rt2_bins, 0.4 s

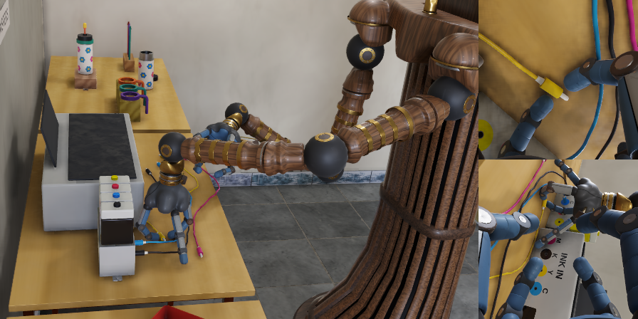R 661 -108 133, 57 77 -28, 68 -26 68, 68, tips 0 -44 178, 42 0 178, 0 43 178, -43 0 178. L 847 99 5, 7 1 -100, -99 -16 -7, 26, tips 0 23 163, 146 0 158, 0 -23 163, -146 0 158. Base. Camera 1213 1594 959, -33 -85 -41, -94 32 9

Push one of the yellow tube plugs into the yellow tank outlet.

0 128 128 128 128 128 128 182 128 134 126 120 128 125 128 120 126 136 128 126 128 128 124 128 127 128 221 128 128 128 128 128 128 128 128 128 128 128 128 128 128 128
